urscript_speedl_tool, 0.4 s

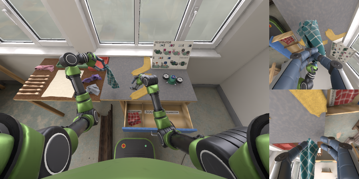R -18 669 472, -56 82 10, -8 7 -99, 34, tips 0 -26 145, 12 25 147, -12 25 147. L -222 513 517, 51 84 19, 28 -37 88, 0, tips 0 3 144, 12 2 146, -12 -3 147. Base. Head 0 57. Camera 1601, 0 84 54, 100 0 0

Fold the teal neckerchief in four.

speedl(in_tool([0.000, 0.000, 0.000, 0.00, 0.00, 0.00]), a=5) # right
rq_move(186) # right
set_thumb([0.000, 0.000, 0.000]) # right
set_index([0.000, 0.000, 0.000]) # right
set_middle([0.000, 0.000, 0.000]) # right
speedl(in_tool([0.009, 0.029, -0.003, 0.03, 0.15, 0.22]), a=5) # left
rq_move(254) # left
set_thumb([0.000, 0.000, 0.000]) # left
set_index([0.000, 0.000, 0.000]) # left
set_middle([0.000, 0.000, 0.000]) # left
set_base([0.000, 0.000, 0.000])
set_head([0.00, 0.00])
